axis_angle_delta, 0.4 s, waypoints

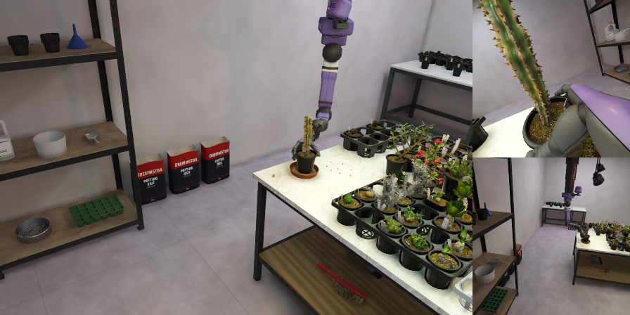R 585 -147 100, 87 24 -44, 28 -96 3, 93, tips 21 -10 122, 24 116 111, 4 109 121, -11 109 118, -29 105 96. Base. Camera 2272 -356 941, -88 -8 -46, -10 100 2

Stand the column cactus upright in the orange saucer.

position: -0.5 -0.4 0.1; rotation: 0.94 -0.22 -0.24 0.1; thumb: -0.4 -1.8 -0.9; index: -0.2 1.0 -0.8; middle: 0.0 1.3 -1.0; ring: -0.1 1.4 -0.9; little: -0.1 1.2 -1.0
base: 0.0 0.0 0.0
